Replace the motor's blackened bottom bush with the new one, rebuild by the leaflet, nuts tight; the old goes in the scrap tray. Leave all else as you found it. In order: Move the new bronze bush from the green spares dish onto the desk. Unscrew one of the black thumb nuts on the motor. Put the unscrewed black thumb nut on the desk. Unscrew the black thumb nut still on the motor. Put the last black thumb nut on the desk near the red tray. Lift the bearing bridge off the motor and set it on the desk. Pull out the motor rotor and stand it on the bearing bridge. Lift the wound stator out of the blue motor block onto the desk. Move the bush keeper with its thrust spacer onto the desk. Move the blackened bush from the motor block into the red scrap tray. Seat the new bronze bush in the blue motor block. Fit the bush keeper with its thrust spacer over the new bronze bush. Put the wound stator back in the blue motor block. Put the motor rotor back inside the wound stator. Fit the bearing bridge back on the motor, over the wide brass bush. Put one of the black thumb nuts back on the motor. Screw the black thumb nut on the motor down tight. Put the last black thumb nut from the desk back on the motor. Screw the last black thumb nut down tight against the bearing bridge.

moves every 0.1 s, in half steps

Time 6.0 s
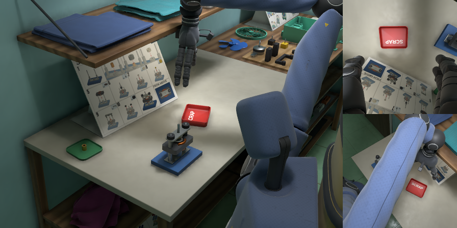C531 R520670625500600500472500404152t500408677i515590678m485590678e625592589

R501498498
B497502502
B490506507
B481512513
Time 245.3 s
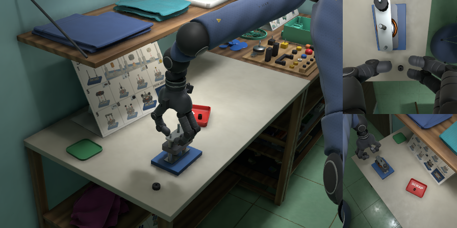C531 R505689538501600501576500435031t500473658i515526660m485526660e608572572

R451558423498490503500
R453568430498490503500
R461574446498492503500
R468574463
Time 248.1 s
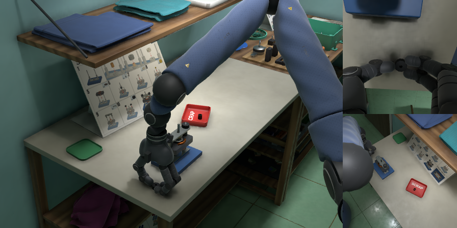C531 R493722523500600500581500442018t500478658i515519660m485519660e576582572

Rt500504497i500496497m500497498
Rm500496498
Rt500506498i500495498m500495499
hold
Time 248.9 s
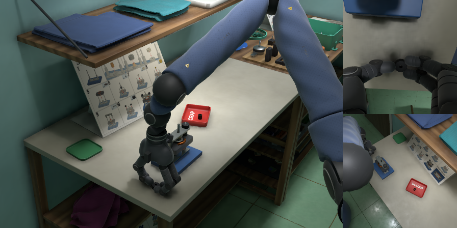C531 R493722523500600500581500442016t500480658i515518660m485518660e576582572

R501480498i500496498
R503462500
R505440506500496500500
R507424513500490500500
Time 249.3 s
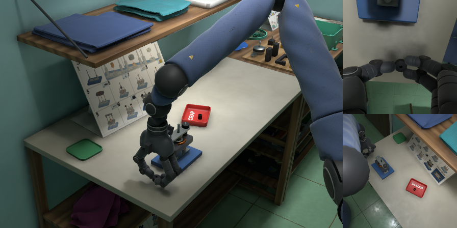C531 R494713524500600500582500443016t500480658i515518660m485518660e581579572

R513412525500484500500m500496498
R516410538500476500500t500504498i500495497m500495497
R519416548503470500500t500505498
R521424554503466500500i500494497
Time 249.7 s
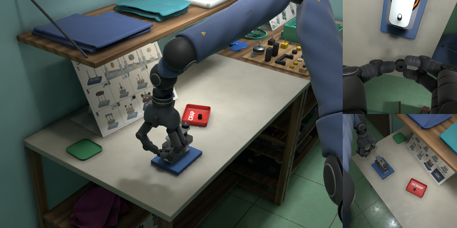C531 R497695533499600500592501460015t500480658i515518660m485517660e595573571

R523436556501466498500t500506498m500494497
R524446557501466498500e545512517
R524458557503466500500e538518522
R521472554503466500500e531508512
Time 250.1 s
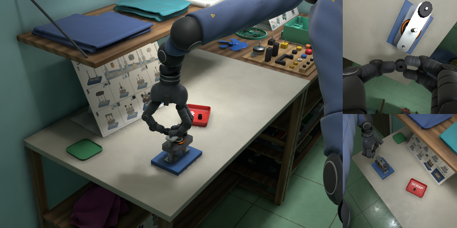C531 R502685546499600499599501484015t500480658i515518660m485517660e607574573

R518490542501472498500e520500503
R514508531501480498500e508506506
R509522517503490500500e499512512
R504526505503496500500t500504499i500494498e490516513
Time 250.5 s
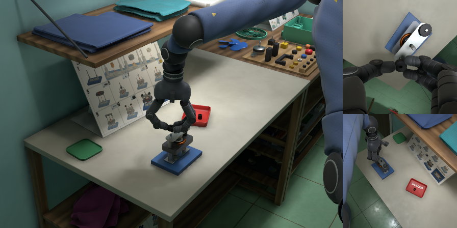C531 R504688551500600499600500497015t500480658i515518660m485517660e611575575

R501516498t500503499i500495498m500495497
Rm500495498
hold
hold
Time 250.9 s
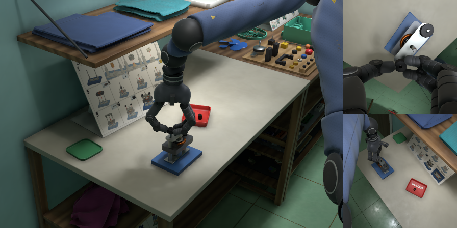C531 R504689551500600500600500497015t500480658i515518660m485517660e610576575

R501498498
R501502498
R501504498
R501504498
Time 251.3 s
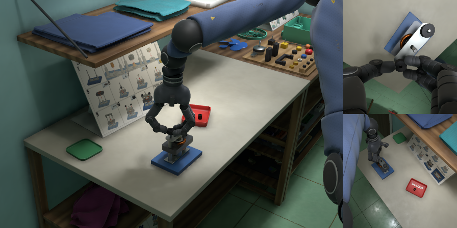C531 R504690551500600500600500497015t500480658i515518660m485517660e610576575

hold
R502498497
R501498496
R500498497
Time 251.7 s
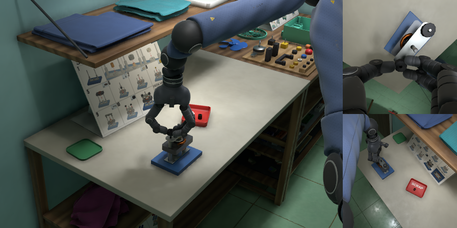C531 R504691551500600500600500497015t500480658i515518660m485517660e609576576

R500500500
R501504498m500495497
R501506498t500504499
R501508498t500505499i500494498m500494497
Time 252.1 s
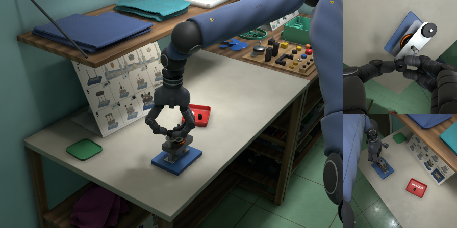C531 R504692551500600500600500497016t500480658i515518660m485517660e609577576

R501506498t500504499i500495498m500495497
R501506498m500494497
R501504498
Rm500495497
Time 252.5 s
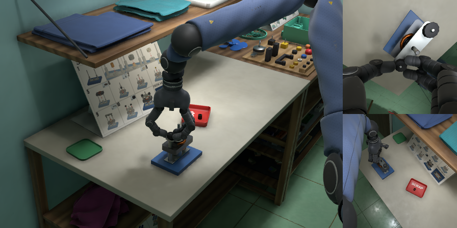C531 R504694551500600500600500497016t500480659i515518660m485517660e608578577

R501498498m500494496
Rt500505497i500494497
Rt500506497i500493497m500493496
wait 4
R500498500500508500500
R502498501500542500500
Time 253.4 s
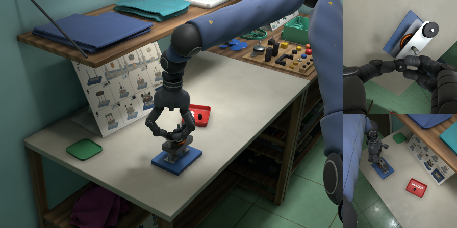C531 R504694551500600500600500495016t500480658i515518660m485517659e608578577

R502498501499576502500
R502496501499592502500
R503498500500598500500
R503498500500598500500
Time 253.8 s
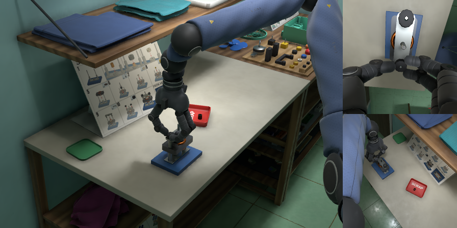C531 R504694552500600500578500437016t500480658i515518660m485517659e608582580

R503496500500596500500
R503496500500578500500
R501496498500542500500
Rt500505498i500494497
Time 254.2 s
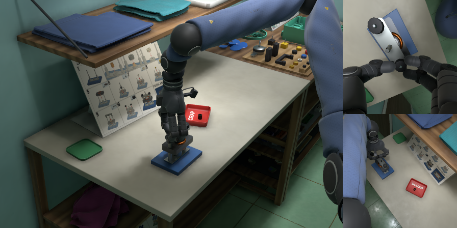C531 R504694552500600500535500406016t500480658i515518660m485517659e608585583

hold
Rt500503499i500496498m500495497
Rt500502499i500498499m500497498
Rt500501500i500499500m500499500
Rt500499500i500501500m500501500
Rt500498500i500502500m500503500
Ri500502500
hold
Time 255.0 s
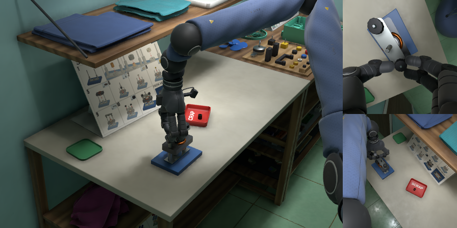C531 R504694552500600500534500406020t500477659i515520661m485520660e608585583

R504496498500492500500t500494500i500507500m500507500e503488490
R507490498500478500500t500486501i500515501m500515501e509460469
R510484497500466500500t500484508i500522513m500522514e513460470
R510482497502460501500t500481517i500515515m500516516
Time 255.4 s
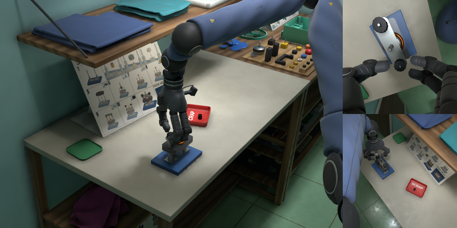C531 R505692552500600500548500412046t500466661i515534665m485534664e610578577

R508484499500460500500t500487515i500508511m500508512
R508484499500460500500i500505506m500505506
R508486499500460500500i500504503m500504503
R510492497500462500500e507512511
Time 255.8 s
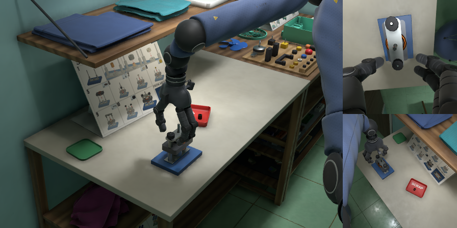C531 R507690552500600500572500431071t500452677i515545677m485545677e612575575

R508496496500462500500e506516515
R508498499500460500500e504508508
R507496498502460501500
R508496496502462501500t500499500
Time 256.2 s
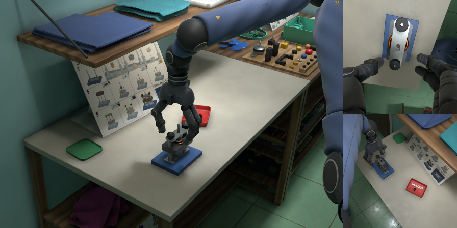C531 R508689551500600500589500455072t500453676i515546678m485547678e613576576

R510496497500462500500
R510496497500460500500
R510498497500460500500
R510498497500462500500
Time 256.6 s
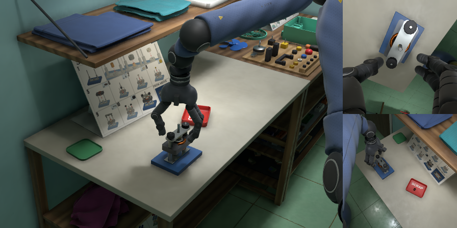C531 R510689551500600500599500483072t500452676i515546678m485547678e615575575

R507496498500470500500
R504496498502484501500
hold
R501496498500500500500
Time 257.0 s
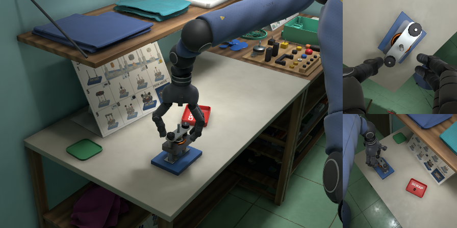C531 R510689551500600500600500498072t500452676i515546678m485547678e616574574

R501496498
hold
R506498502
R515498514
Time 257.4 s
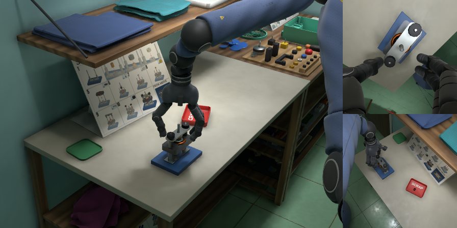C531 R511689552500600500600500497072t500452676i515546678m485547678e616574574

R521496522
R524496521
R527498514t500504500
R530498503
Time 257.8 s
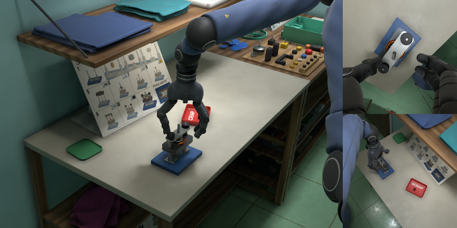C531 R515689556500600500600500497076t500448676i515546678m485547678e622576576

R531496493t500506500
R528496484t500507500
R522498474t500508500
R513496467
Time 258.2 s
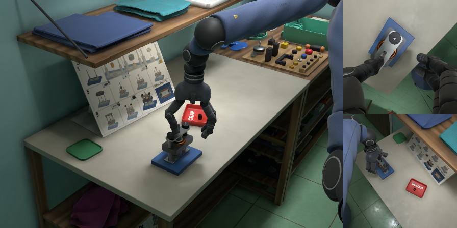C531 R521689555499600500600501495069t500455676i515546678m485547678e627577576

R504498462
R497498468t500497500
R492498474t500495500
R486498476t500493500
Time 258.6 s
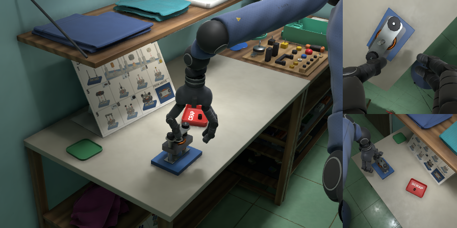C531 R520689548500600500600500497065t500459676i515546678m485547678e625576575

R478498480t500491501
R473498489t500489501
R472498501t500488501
R475498513t500487501
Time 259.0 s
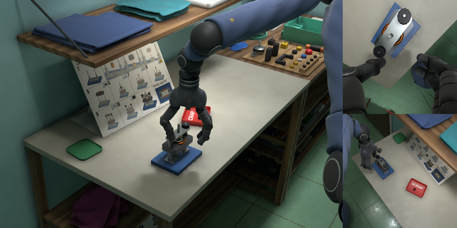C531 R515689546500600500600500498068t500456676i515546678m485547678e619575575

R480498522t500489501
R489498527
R499498524t500499500
R506496522t500504500
